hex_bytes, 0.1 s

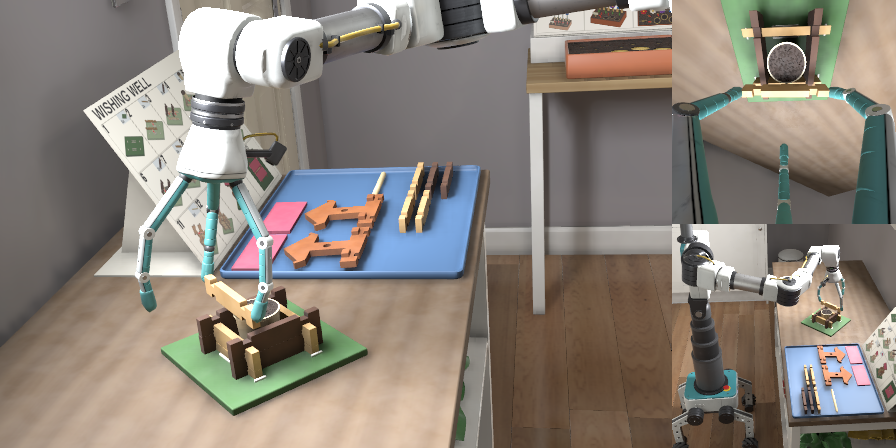R -205 477 973, -21 97 -13, 6 -12 -99, 130, tips 0 -74 200, 66 40 200, -54 31 202. Base. Camera 1383, -4 38 92, 100 10 0

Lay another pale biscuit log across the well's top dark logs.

8038048197FE7FE7F1581800800800800800800800800800800800800
